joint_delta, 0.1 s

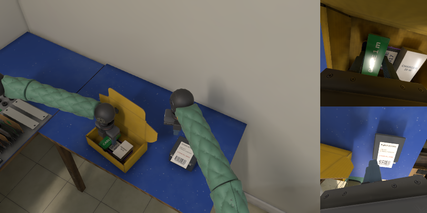R joints 88 42 -86 97 -92 92 -152, 829 -193 194, 0 0 -100, 45 -89 0, 0. L joints 74 38 -88 110 75 -87 68, 701 89 30, 0 0 -100, -6 -100 0, 45. Torso joints 660. Base. Camera 247 -460 1154, 53 33 -78, 57 -82 5

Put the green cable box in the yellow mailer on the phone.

R500500500500500500500501 L496500498499492504501512 B500500500
